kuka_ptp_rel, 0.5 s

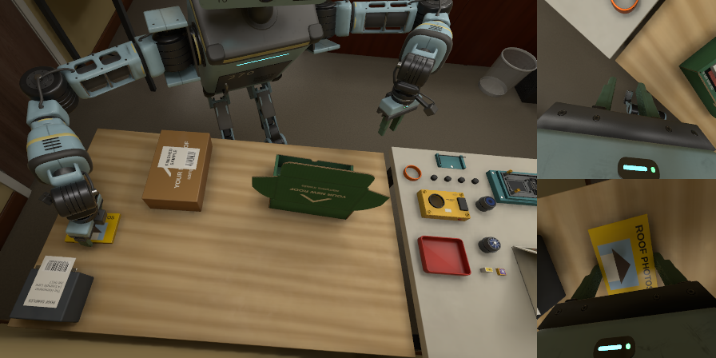R joints 136 82 -109 91 -102 90 -58, 443 -616 15, -10 -25 -96, -92 38 -1, 88. L joints 146 63 -101 116 -84 89 -123, 487 311 128, 14 1 -99, 8 -100 0, 36. Torso joints 295. Base. Camera 852 -280 805, -42 22 -88, 37 93 5

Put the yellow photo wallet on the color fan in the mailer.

R: PTP_REL {A1 8.55, A2 -0.03, A3 4.76, A4 0.95, A5 1.18, A6 13.05, A7 -2.03}
R: GRIP(82.0)
L: PTP_REL {A1 0.07, A2 0.03, A3 -0.05, A4 -0.01, A5 0.03, A6 -0.01, A7 -0.04}
